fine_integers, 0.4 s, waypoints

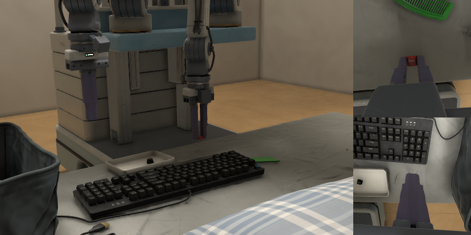R 669 -486 190, 0 0 -100, -8 -100 0, 0. L 552 -121 50, 2 0 -100, -3 -100 0, 17. Camera 1531 -820 405, -82 52 -24, 54 84 -3
66863,-48587,19007,-31364,1203,-46,0,55173,-12113,5018,31410,-514,236,1671

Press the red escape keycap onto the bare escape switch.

66867,-48572,19022,-31365,1203,-48,48,71366,-11880,8100,31407,-882,216,704
